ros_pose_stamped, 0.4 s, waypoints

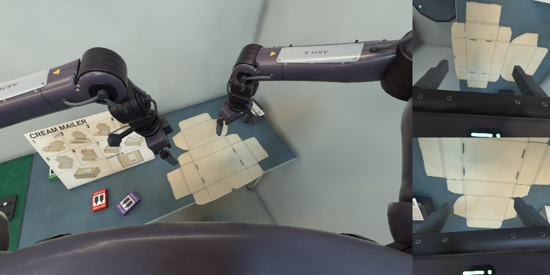R 530 -98 1080, 7 5 -100, -57 82 0, 110. L 397 122 1142, 8 -19 -98, 91 42 0, 110. Base. Head 0 56. Camera 128 1 1599, 55 0 -83, 0 -100 0
right_pose: {position: {x: 0.5300, y: -0.0980, z: 1.0796}, orientation: {x: -0.299, y: 0.953, z: 0.014, w: 0.041}}
right_gripper: {position: 0.1100}
left_pose: {position: {x: 0.3971, y: 0.1216, z: 1.1417}, orientation: {x: 0.534, y: 0.839, z: -0.057, w: 0.087}}
left_gripper: {position: 0.1100}
base: {forward: 0.0000, left: 0.0000, turn_left: 0.000}
head: {pan: -0.001, tilt: 0.979}

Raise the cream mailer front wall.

right_pose: {position: {x: 0.5298, y: -0.0976, z: 0.9840}, orientation: {x: -0.299, y: 0.953, z: 0.014, w: 0.041}}
left_pose: {position: {x: 0.3969, y: 0.1217, z: 1.0457}, orientation: {x: 0.534, y: 0.839, z: -0.057, w: 0.087}}
base: {forward: 0.0001, left: 0.0001, turn_left: 0.000}
